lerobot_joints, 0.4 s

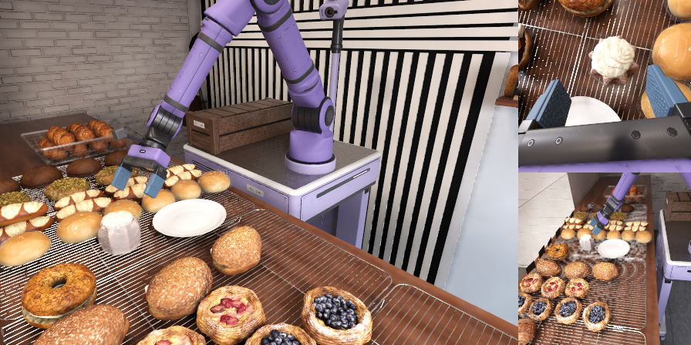R joints 79 34 -25 117 111 35 52, 199 -722 1064, 27 -66 -70, -93 -38 0, 94. Camera 922 -978 1400, -67 63 -39, 68 73 -1
{"j1.pos": 78.8, "j2.pos": 33.9, "j3.pos": -25.3, "j4.pos": 116.8, "j5.pos": 111.0, "j6.pos": 35.1, "j7.pos": 51.7, "grip.pos": 100}

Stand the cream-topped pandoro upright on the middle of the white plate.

{"j1.pos": 78.9, "j2.pos": 37.5, "j3.pos": -24.6, "j4.pos": 113.0, "j5.pos": 111.9, "j6.pos": 34.7, "j7.pos": 52.8, "grip.pos": 100}
